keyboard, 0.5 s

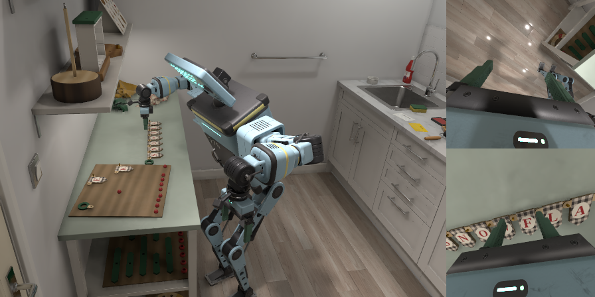R -420 912 1997, 0 100 2, -13 -2 99, 63. L 67 764 920, 0 100 0, -55 0 84, 110. Base. Camera 977, 2 47 88, 100 -4 0

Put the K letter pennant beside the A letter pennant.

R> a13 s132 e2
